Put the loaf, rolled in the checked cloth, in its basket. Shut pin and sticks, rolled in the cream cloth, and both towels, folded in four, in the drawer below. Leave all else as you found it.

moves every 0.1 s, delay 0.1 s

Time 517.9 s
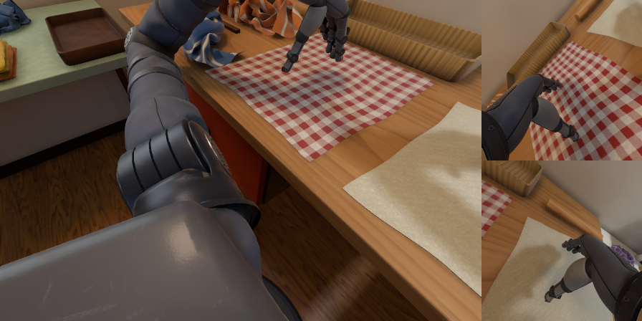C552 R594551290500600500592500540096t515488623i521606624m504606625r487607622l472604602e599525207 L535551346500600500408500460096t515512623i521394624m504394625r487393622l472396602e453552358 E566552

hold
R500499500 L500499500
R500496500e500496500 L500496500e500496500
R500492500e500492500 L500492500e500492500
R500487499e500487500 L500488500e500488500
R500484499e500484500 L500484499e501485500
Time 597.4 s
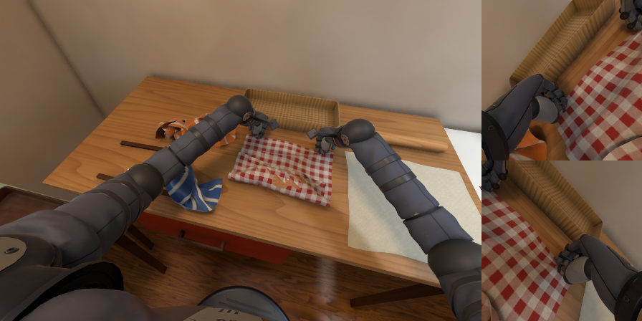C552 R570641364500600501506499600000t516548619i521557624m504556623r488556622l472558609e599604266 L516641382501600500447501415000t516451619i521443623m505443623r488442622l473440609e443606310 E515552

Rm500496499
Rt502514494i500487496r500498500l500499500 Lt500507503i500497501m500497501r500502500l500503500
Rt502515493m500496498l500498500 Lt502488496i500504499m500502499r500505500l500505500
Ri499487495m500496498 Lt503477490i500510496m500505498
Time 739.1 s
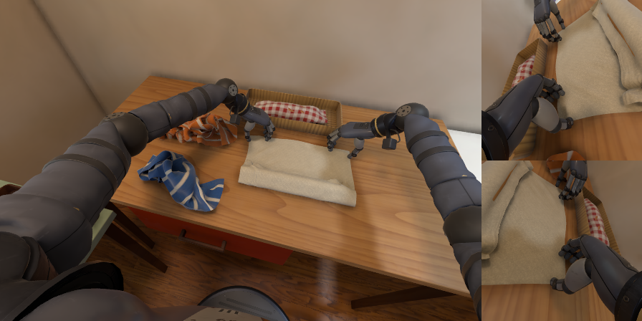C552 R588640364500600501417499556046t515517624i521577625m504579625r487577622l472578609e602590275 L516640380502600500400502490047t515484624i521423625m504421625r487424622l472422609e439581324 E515552

R499503501t501514497i500491499m500493500r500495500l500495500 L502503500t501485497i500509499m500507500r500505500l500505500
R500503500t500501501i500497500m500494500r500493500l500493500 L500503500t500499501i500504500m500505501r500507500l500506500
R500503500t499494502i500500501r500493500l500494500 L500503500t499506503i500502501m500504501r500506500l500506500
R500504500t499493503r500494500l500495500 Lt499507503r500505500l501506500
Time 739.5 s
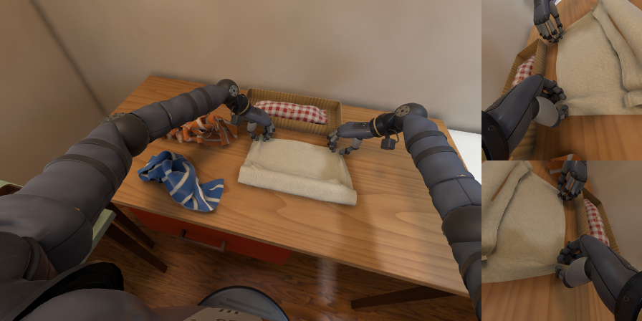C552 R587641364499600501417498556014t516539620i521564623m504573624r487571622l472572609e601590275 L517641380502600500400502490015t516461620i521434624m504428624r487430622l472427609e439581324 E515552

Rt499494502i500501501m500497500r500497500l500498500 L500504501t499505502i500499501l501503500
R501504500t500492502i500504501m500499501r500502500l500502500 Lt500507502i500496501m500501501r500498500l500498500
R500504501t500488502i500507501m500502501r500507500l500507500 L500504500t500511502i500493501m500498501r500494500l500493500
Rt500487502i500508501m500503501r500508500l500508500 L500504501t500513502i500493501m500496501r500492500l500492500
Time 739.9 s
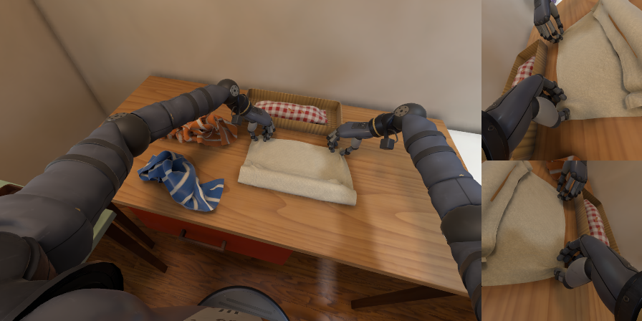C552 R586641365499600501417498556020t515533622i521566624m504571624r487566622l472568609e601590276 L518641380502600500400502490020t515467623i521434625m504430625r487434622l473432609e440581324 E515552

Rt499491502i500504501m500500501r500503500l500503500 L500505501t500510501i500497500m500499500r500497500l500497500
R501505500t499492502i500502501 L500505501t500508501i500499500
R500505501t499493501 Lt500508501
Rt500493501 L500505501
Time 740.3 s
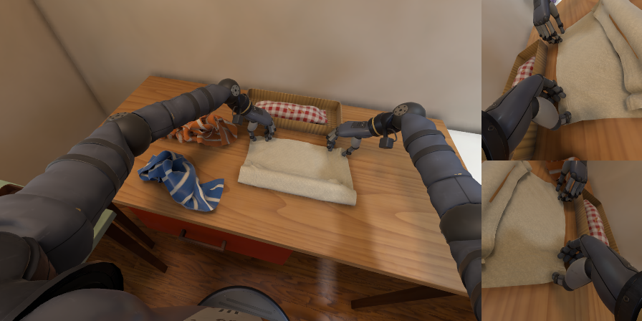C552 R586640365499600501417499556032t515525624i521572626m504572626r487572622l472574609e601590276 L518640381502600500400502490031t515475624i521428625m504428625r487428622l472426609e440581324 E515552

R500506500t500501500i500498500m500499500r500494500l500493500 L501505501t500500501i500501500r500506500l500506500
R500505500t501511498i500494499m500497499 Lt501487497i500507498m500503499
R500505501t502521495i500489497m500495498 L500505500t502476493i500512497m500506498r500504500
Rt502522494i500489497m500494498r500498499 L501505500t502474491i500513497m500507498r500502500
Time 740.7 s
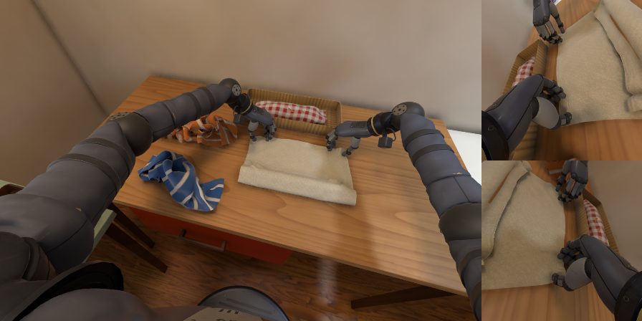C552 R586640365499600501417499556030t515525624i521570626m504570625r487567622l472569610e601590277 L519640381501600500400501490029t515474624i521431625m504429625r487432622l472430610e441581325 E515552

R500504501t502519493i500489497m500494498r500498500l500498500 L501503500t502483494i500510498m500506499r500502500l500502500
R500504500t501509497i500493499r500497500l500497500 L501503500t501491497m500505499r500503500l500503500
Rt500500501i500498500m500496500r500496500l500497500 Lt500498500i499505499m500504500r500504500l500504500
R500504500t499495503i500500501m500498501l500497500 L501504500t500503502i499502500m500503501l500504500
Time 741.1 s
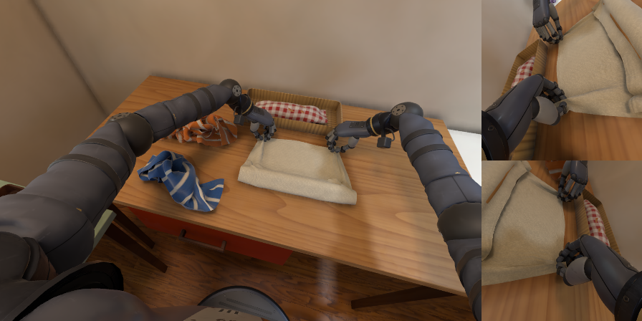C552 R585641366499600501417499556001t517546618i521559623m504565623r487564622l472566609e600590277 L519641380502600500400502490000t517453618i521440623m504435623r487435622l472433610e441581324 E515552

R500504501t499496502m500499501r500497500l500497500 Lr500503500
R499504501t499495502r500497500l500497500 L501504501t500505503r500503500l500503500
Rt499495502i500502501m500500501 Lt499506503i500499501
R499504501t499494502i500503501l500498500 L501504501t499506503m500499501r500502500
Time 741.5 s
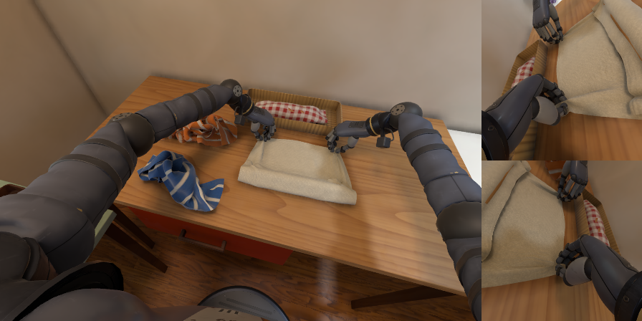C552 R585641366499600501417498556002t516542621i521558623m504561623r487560622l472562609e600590277 L520641381502600500400502490001t516456620i520441623m504439623r487439622l472437610e442581324 E515552

Rt500499501i500502501m500500501r500499500 Lt500501501i500500501m500500501l501501500
R499505501t500501500i500500501 L501503501t500498500r500501500l501501500
Rt500501500r500499500 L501504501t500499500r500502500l500502500
R500505501t500499501i500501501m500500501r500499500l500499500 Lt500501501
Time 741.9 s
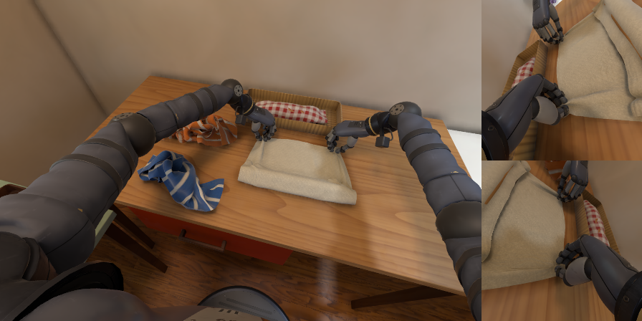C552 R584641366499600501417499556004t516540622i521558624m504560624r487558622l473560609e599590277 L520641381502600500400502490003t516459622i520442624m504440624r487441622l473439610e443581324 E515552

R499505501t500505499i500499500m500498500r500498500l500498500 L501504501t500496499i500501500m500501501r500502500l500502500
R498505502t501514495i500494498m500496499 L503504501t501487494i500506498m500504499
R498506503t502520491i499490496m500494498r500498500l500498500 L503504501t502480491i500510497m500505499r500501500
R499505502t502519491i499490496 L502504501m500504499r500501500l500501500
